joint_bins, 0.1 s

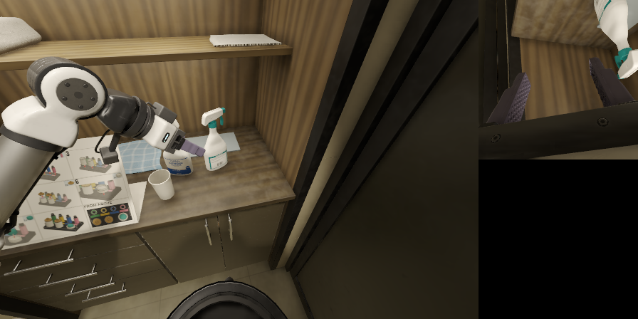R joints -84 88 46 125 62 85 2, 604 53 394, 41 -50 -76, 78 63 0, 70. Torso joints 648. Base. Camera 253 -13 647, 74 -12 -67, -16 -99 0

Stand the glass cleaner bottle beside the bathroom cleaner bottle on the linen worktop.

done
